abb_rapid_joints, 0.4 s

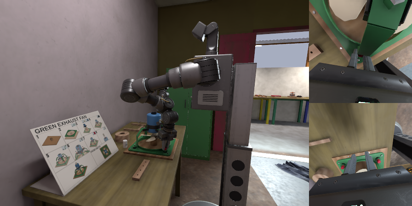R joints 93 35 -113 127 -67 -10 82, 396 -216 142, -1 7 -100, -99 -11 1, 27. L joints 79 4 -129 133 -65 -47 -5, 289 98 50, 17 -14 -97, -64 -76 0, 17. Torso joints 796. Base. Camera 51 950 459, 34 -93 -14, -94 -34 0
T_ROB_R: MoveAbsJ [92.6,35.2,-112.9,126.6,-67.3,-9.9,82.3], vmax, fine, tool0;
T_ROB_R: g_MoveTo 26.7;
T_ROB_L: MoveAbsJ [79.0,3.8,-128.9,133.2,-65.3,-47.5,-5.2], vmax, fine, tool0;
T_ROB_L: g_MoveTo 16.6;
Set_torso [796.0];
Set_base [0.0,0.0,0.0];

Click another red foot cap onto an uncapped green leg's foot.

T_ROB_R: MoveAbsJ [92.9,35.2,-112.8,127.0,-67.5,-9.7,82.7], vmax, fine, tool0;
T_ROB_L: MoveAbsJ [79.2,3.4,-128.7,133.4,-65.9,-47.0,-4.1], vmax, fine, tool0;
T_ROB_L: g_MoveTo 0.4;
Set_torso [794.3];
Set_base [-0.1,0.0,0.0];
